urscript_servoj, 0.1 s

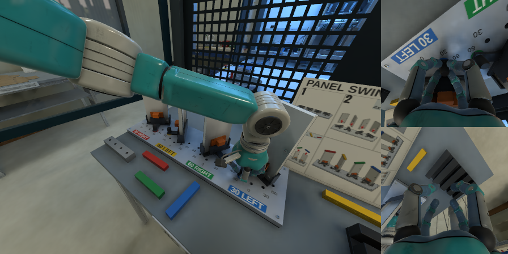R joints 42 75 -48 127 79 -88 -109, 345 -328 217, 0 0 -100, -98 21 0, 36, tips 0 -24 123, 25 0 123, 0 25 123, -25 0 123. L joints 60 10 -80 72 56 -72 -10, 429 -10 39, 12 -4 -99, -5 100 -5, 17, tips 0 15 122, 15 0 122, 0 -15 122, -15 0 122. Torso joints 571. Base. Head 25 37. Camera 155 37 376, 73 34 -60, 42 -91 0
servoj([0.7266, 1.3124, -0.8321, 2.2216, 1.3852, -1.5385, -1.9065]) # right
rq_move(182) # right
set_thumb([0.000, -0.024, 0.123]) # right
set_index([0.025, 0.000, 0.123]) # right
set_middle([0.000, 0.025, 0.123]) # right
set_ring([-0.025, 0.000, 0.123]) # right
servoj([1.0556, 0.1763, -1.3953, 1.2492, 0.9788, -1.2548, -0.1819]) # left
rq_move(221) # left
set_thumb([0.000, 0.015, 0.122]) # left
set_index([0.015, 0.000, 0.122]) # left
set_middle([0.000, -0.015, 0.122]) # left
set_ring([-0.015, 0.000, 0.122]) # left
set_torso([0.571])
set_base([0.000, 0.000, 0.0000])
set_head([0.4369, 0.6375])

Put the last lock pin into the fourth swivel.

rq_move(181) # right
set_thumb([0.000, -0.024, 0.122]) # right
set_index([0.025, 0.000, 0.124]) # right
rq_move(213) # left
set_thumb([0.000, 0.017, 0.122]) # left
set_index([0.017, 0.000, 0.122]) # left
set_middle([0.000, -0.017, 0.122]) # left
set_ring([-0.017, 0.000, 0.122]) # left
set_base([0.000, 0.000, -0.0001])
